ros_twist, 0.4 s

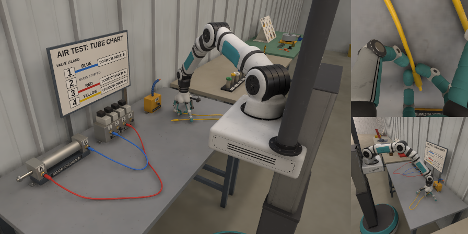R 585 -371 0, 0 0 -100, 79 61 0, 17, tips 0 -15 132, 113 -36 129, 12 13 133, -11 13 133, -113 -37 129. Base. Camera -104 882 771, 44 -75 -49, -85 -52 3

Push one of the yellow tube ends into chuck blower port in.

twist: {linear: {x: 0.000, y: 0.001, z: 0.000}, angular: {x: 0.00, y: 0.00, z: 0.00}}
gripper: {position: 0.000}
thumb: {thumb_x: 0.000, thumb_y: 0.015, thumb_z: 0.001}
index: {index_x: 0.000, index_y: 0.000, index_z: 0.000}
middle: {middle_x: -0.006, middle_y: -0.008, middle_z: -0.001}
ring: {ring_x: 0.007, ring_y: -0.007, ring_z: -0.001}
little: {little_x: 0.000, little_y: 0.000, little_z: 0.000}
cmd_vel: {linear: {x: 0.000, y: 0.000}, angular: {z: 0.000}}
